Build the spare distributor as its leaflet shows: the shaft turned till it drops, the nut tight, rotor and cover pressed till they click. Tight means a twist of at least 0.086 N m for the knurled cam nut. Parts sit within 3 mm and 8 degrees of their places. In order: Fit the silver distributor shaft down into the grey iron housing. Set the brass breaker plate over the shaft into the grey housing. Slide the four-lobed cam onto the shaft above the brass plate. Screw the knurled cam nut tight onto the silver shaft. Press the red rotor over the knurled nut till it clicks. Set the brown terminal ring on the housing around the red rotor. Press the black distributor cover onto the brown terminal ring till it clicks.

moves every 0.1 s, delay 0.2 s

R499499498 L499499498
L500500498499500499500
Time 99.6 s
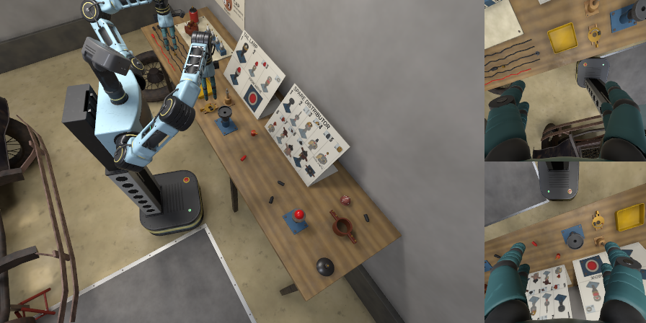C560 R470711469500600500480500598112t519434631i519566631m481566631r481434631e452670396 L419707542500600500520500402112t519566631i519434631m481434631r481566631e345673538

L504502494497501498500
R499500499 L511505488491502494500e501504504
L520507479484503490500e502506507
L529507470477503485500e502510510
L538504461469502480500e503514513
L546497455462499475500e503518516
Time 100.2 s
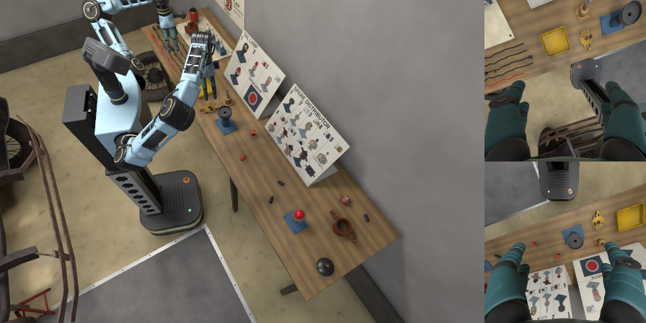C560 R470711469500600500480500598112t519434631i519566631m481566631r481434631e452670396 L422708540504600494518493402112t519566631i519434631m481434631r481566631e346674540

L553485452454495472500e504522518
L559471455448489471500e506526521
L564459466442482472500e509529522
L568451485438474475500e510531522
L571452510434466482500e512532521
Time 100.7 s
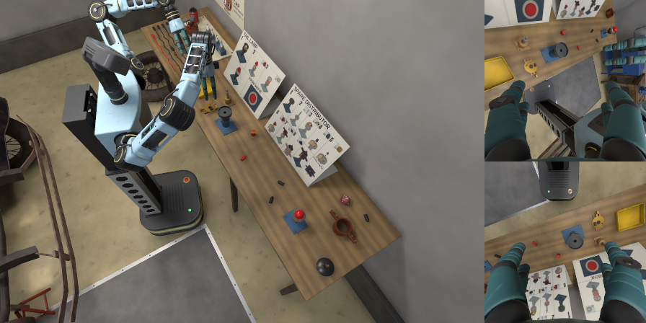C560 R470711469500600500480500598112t519434631i519566631m481566631r481434631e452670396 L444705520537572441507435425112t519566631i519434631m481434631r481566631e348681546

L572466536432459492500e515535521
L572495557432454505500e518537520
L568535567434452520500e521539519
L559580563438453536500e525537516
L543621543443459551500
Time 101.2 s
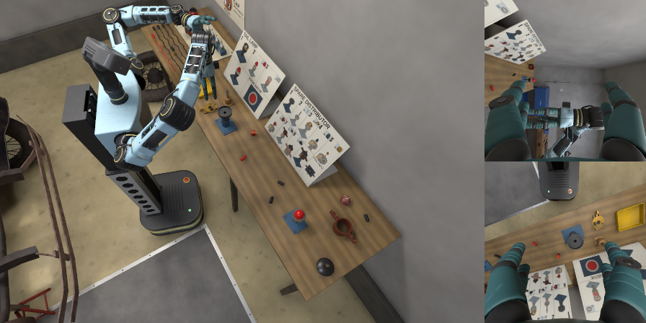C560 R470711469500600500480500598112t519434631i519566631m481566631r481434631e452670396 L475687525580495440504401513112t519566631i519434631m481434631r481566631e355694556

L520641522454468559500e526535512
L499627512467478557500e522528508
L489594506479488550500e522521506
L494563496490499543500e534522505
Re500500503 L503539482498509539500e549522505
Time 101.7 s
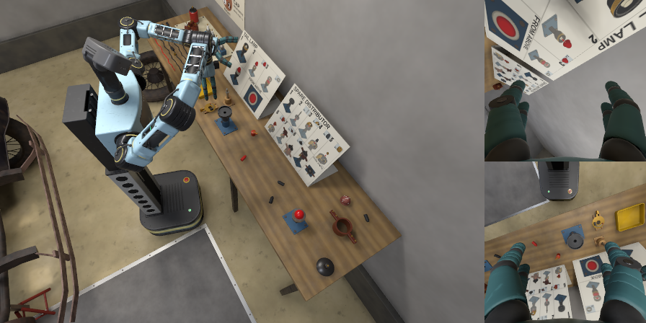C560 R470711469500600500480500598112t519434631i519566631m481566631r481434631e452670396 L493733545594531489526454585112t519566631i519434631m481434631r481566631e365709561

L507523471504518536500e560516503
L505509465507523533500e562504499
L498498465509525530500e558495495
L492489468510524526500e553489492
Re500499501 L488483473510523523500e545485489
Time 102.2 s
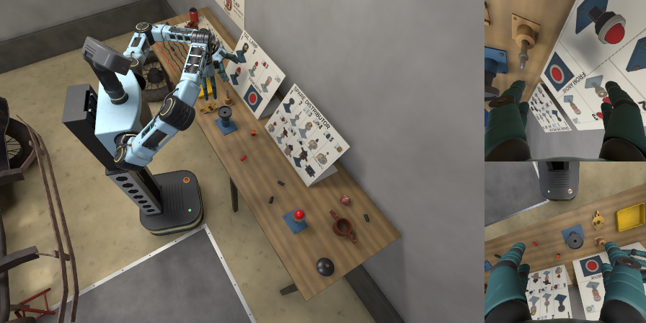C560 R470711469500600500480500598112t519434631i519566631m481566631r481434631e452670395 L492753539559577477555482581112t519566631i519434631m481434631r481566631e384716563

L488480478509520519500e537483489
L489480484507517516500e531483489
L491483489506513512500e522485491
L493487493505509508500
L495492496503505505500
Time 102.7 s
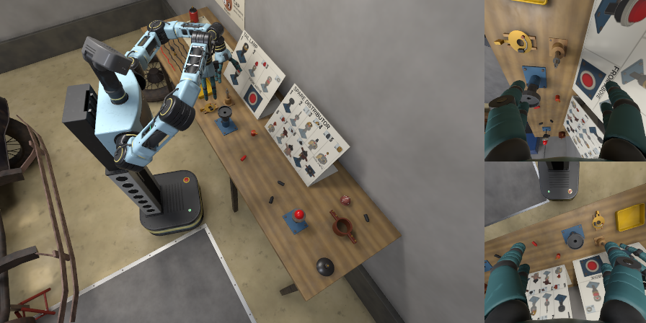C560 R470711469500600500480500598112t519434631i519566631m481566631r481434631e452669395 L487748527522594475582496557112t519566631i519434631m481434631r481566631e402710559

L497496498
hold
hold
hold
hold
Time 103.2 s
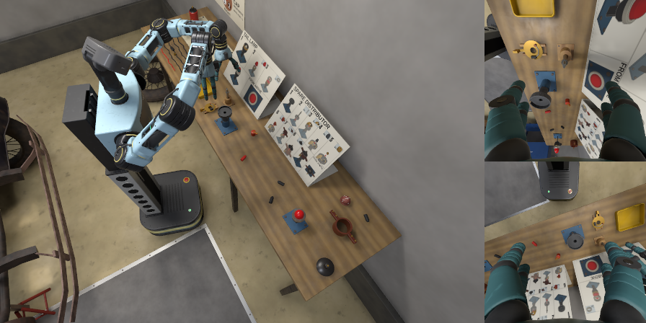C560 R470711469500600500480500598112t519434631i519566631m481566631r481434631e452669396 L485744526512597477587500550112t519566631i519434631m481434631r481566631e406707557

L499499498
L498498497
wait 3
Rt500506500i500494500m500494500r500506500 L500506498t500494500i500506500m500506500r500494500
Rt500512500i500488500m500488500r500512500 L501514497t500488500i500512500m500512500r500488500
Rt500511500 L501525495t500488500i500512500m500512500r500488500
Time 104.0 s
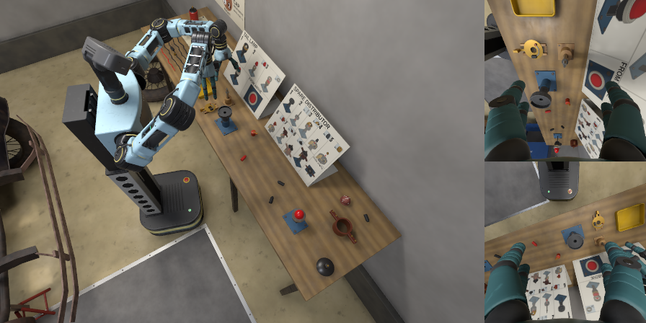C560 R470711469500600500480500598112t519434631i519566631m481566631r481434631e452669395 L485744526513597477587500550112t519566631i519434631m481434631r481566631e406707557

Rt500507500i500493500m500493500r500507500 L502531494t500489500i500511500m500511500r500489500
Rt500507501i500488502m500488502r500512502 L502531494t500489500i500511500m500511500r500489500
Rt500503500i500497500m500497500r500503500 L501528494t500489500i500511500m500511500r500489500
Rt500508501i500487501m500487501r500513501 L500523495t500489500i500511500m500511500r500489500
Rt500521499i500469497m500469497r500531497 L500517495t500489500i500511500m500511500r500489500
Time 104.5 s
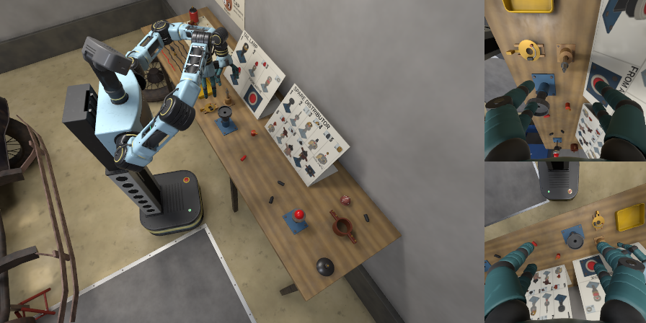C560 R470711469500600500480500598091t519447631i519554632m481554632r481446632e452669396 L486753524512597477587501550087t519551631i519448631m481448631r481552631e406710557

Rt500504500i500495500m500495500r500505500 L500510497t500489500i500511500m500511500r500489500
Rt500492498i500511498m500511498r500489498 Lt500488500i500511500m500511500r500489500
Rt500487499i500519499m500519499r500481499 Lt500489500i500512500m500512500r500488500
Lt500494500i500511500m500511500r500490500
Lt500496500i500506500m500506500r500494500
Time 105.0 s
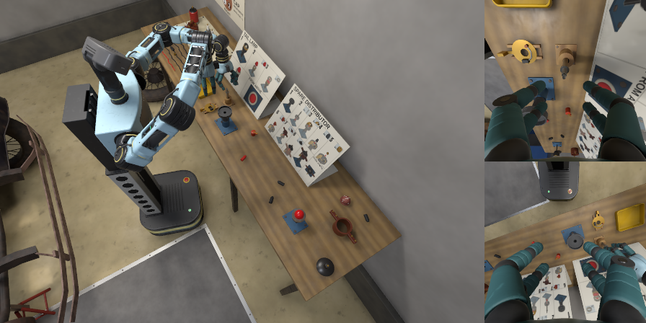C560 R470711469500600500480500598065t519457632i519538632m481538632r481462632e452669395 L487761523512597477587500550050t519532631i519465632m481465632r481535632e406712557

Rt500499500 Lt500496499i500504499m500504499r500495499
Lt500499499r500498499
R498499497
Lt500501500
R498499497
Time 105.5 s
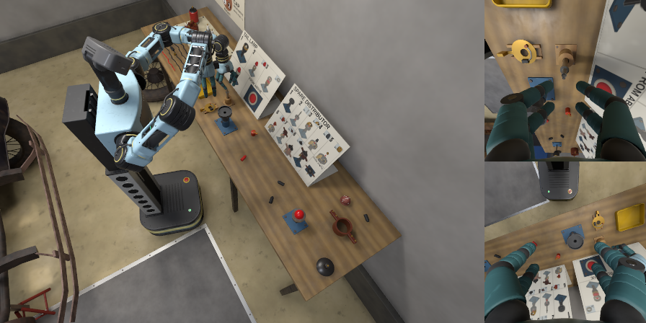C560 R470711469500600500480500598084t519450631i519550631m481550631r481450631e452669395 L487762523513597477587500550031t519523631i519476631m481476631r481524631e406712557

hold
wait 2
L499507497
L499515496501500499500
L499521494e502504500
L500522495e503503499
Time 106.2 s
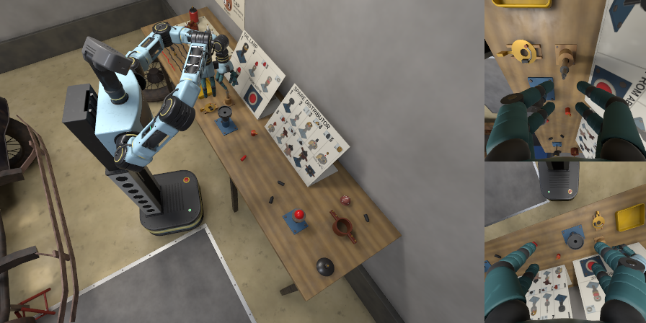C560 R469711469500600500480500598084t519450631i519550631m481550631r481450631e452669395 L487762523513597477587500550032t519524631i519476631m481476631r481524631e406712557

L500521495
L500517496
L500511497
hold
hold
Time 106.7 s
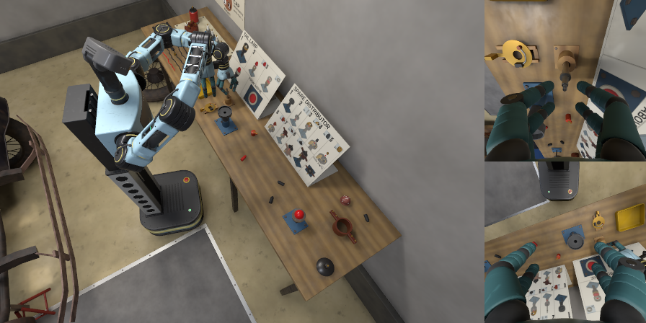C560 R469711469500600500480500598084t519450631i519550631m481550631r481450631e452669395 L487771521513597478587499550032t519524631i519476631m481476631r481524631e407714557

hold
hold
R501504491 Lt500496500i500504500m500504500r500496500
R503508482
R507515470 Lt500496500i500504500m500504500r500496500
R510520460 Lt500496500i500504500m500504500r500496500
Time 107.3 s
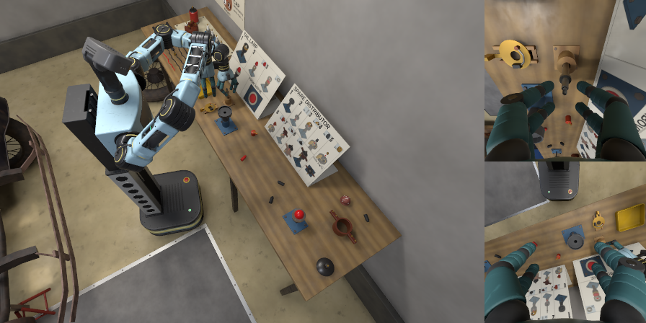C560 R469711468500600500480500598084t519450631i519550631m481550631r481450631e452669395 L487773521513597478587499550030t519523631i519477631m481477631r481524631e407715557

R512526450e511508452 Lt500496500i500504500m500504500r500496500
R514530443e509510447 Lt500496500i500504500m500504500r500496500
R515532439e506513444 Lt500496500i500504500m500504500r500496500
R515532438e503517444 Lt500496500i500504500m500504500r500496500
R515533438e500520446 Lt500496500i500504500m500504500r500496500
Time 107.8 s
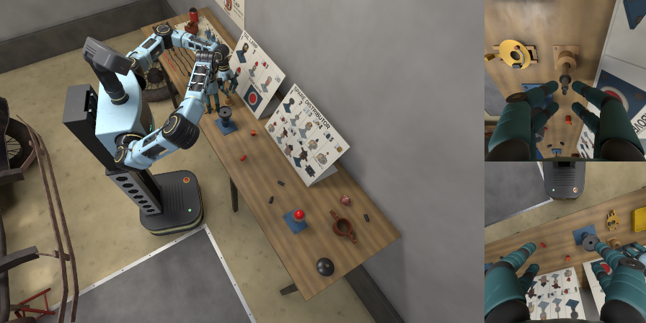C560 R474721452500600501480500598084t519450631i519550631m481550631r481450631e457672376 L487773521513597478587499550018t519517631i519483631m481483631r481517631e407715557

R516533437e496522447 Lt500496500i500504500m500504500r500496500
R516533438e493523449 Lt500496500i500504500m500504500r500496500
R515532439e490523453 Lt500499500i500501500m500501500r500499500
R513529445e489522459 Lt500497498i500505498m500504498r500496498
R512525452e489520467 L499498499t500494497i500510495m500508496r500492496
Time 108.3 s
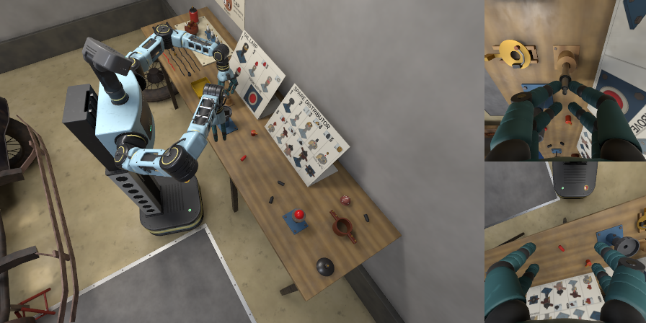C560 R481735425500600501480499598084t519450631i519550631m481550631r481450631e456680352 L487773521513597478587499550008t519511631i519488631m481488631r481512631e407715557

R509519463 L499490500i500510495m500509496r500491496
R507514474 L499478500t500493497i500511495m500507497r500493497
R503507485 L499463499i500510496
L499451496
L498448482i500511496m500506498r500494498
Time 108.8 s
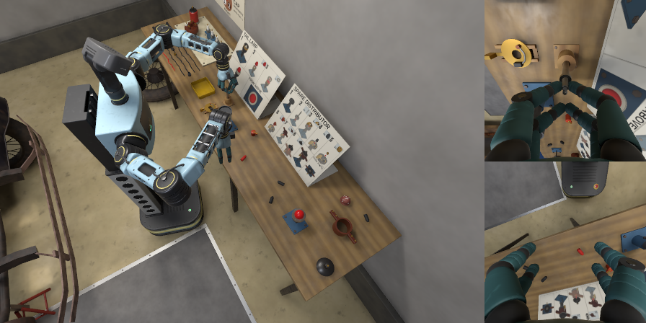C560 R486746406500600501480499598084t519450631i519550631m481550631r481450631e451688337 L487770521513597478587499550005t519510630i519489630m481494628r481507628e407714557

L496451465
L495456448e519482489
L494458438m500506497r500494497e524480485
L494459434500501500500e529479480
L494463435e529481478
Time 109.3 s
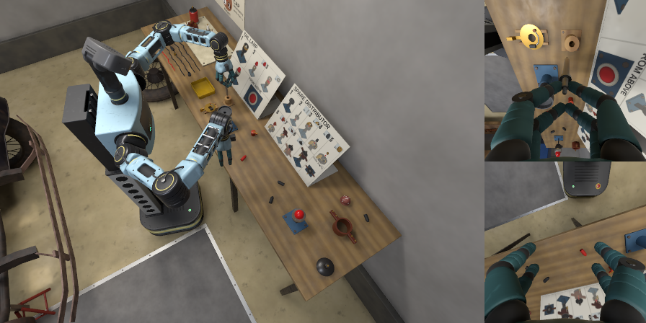C560 R487746404500600500480500598084t519450631i519550631m481550631r481450631e451689336 L487750511514597478587499550005t519510630i519489630m481494629r481506629e410708555

L494473444e526486479
L495486456e520491483
L496501473e512498490
L498511488e506504496
L498511497e501504500
